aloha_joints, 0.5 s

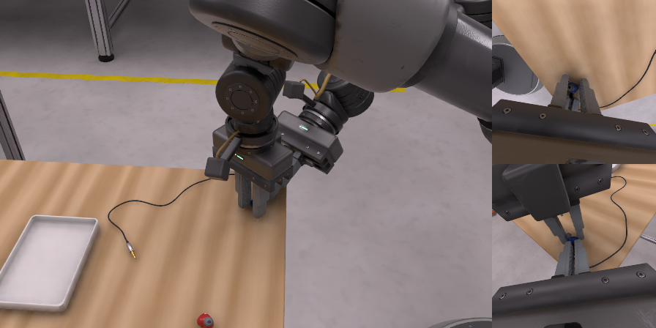R joints 76 -20 -89 66 -30 0 -104, 429 378 19, -7 87 -49, 100 6 -4, 5. L joints -40 131 23 122 -52 13 65, 425 412 13, 1 -2 -100, 100 10 0, 20. Torso joints 582. Camera 23 770 535, 58 -50 -64, -65 -76 0
[-0.706, 2.288, 0.404, 2.132, -0.911, 0.232, 1.132, 0.18, 1.330, -0.353, -1.551, 1.156, -0.531, 0.004, -1.817, 0.04, 0.582]

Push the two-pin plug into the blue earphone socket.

[-0.711, 2.285, 0.407, 2.130, -0.903, 0.239, 1.125, 0.00, 1.320, -0.347, -1.553, 1.160, -0.513, 0.002, -1.830, 0.20, 0.582]
